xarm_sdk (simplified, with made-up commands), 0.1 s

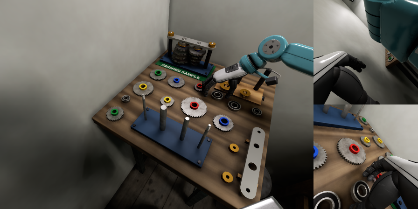R 505 -364 14, 0 0 -100, 47 88 0, 67, tips 15 6 124, 24 88 126, 6 88 125. L 151 361 206, 42 -23 -88, -77 42 -48, 96, tips 15 12 123, 21 -106 124, 4 -106 125. Base. Head -16 50. Camera 178 -21 433, 62 -18 -76, -27 -96 0
right.set_servo_cartesian([505.2, -363.7, 14.4, 179.8, -0.1, 152.2])
right.set_gripper_position(595)
right.move_thumb(15.2, 5.8, 124.4)
right.move_index(23.9, 88.2, 125.6)
right.move_middle(6.1, 87.9, 125.0)
left.set_servo_cartesian([151.2, 360.5, 205.6, -151.3, 0.2, -118.8])
left.set_gripper_position(850)
left.move_thumb(15.1, 12.0, 123.1)
left.move_index(21.2, -105.7, 124.2)
left.move_middle(4.1, -106.2, 125.3)
base.move(0.0, 0.0, 0.0)
head.move(-15.9, 49.8)

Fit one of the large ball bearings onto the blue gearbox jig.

right.set_servo_cartesian([505.1, -364.1, 15.4, 179.8, -0.1, 152.2])
right.set_gripper_position(512)
right.move_thumb(15.2, 10.5, 124.4)
right.move_index(23.9, 84.3, 125.6)
right.move_middle(6.1, 83.2, 125.0)
base.move(-0.1, -0.1, 0.0)
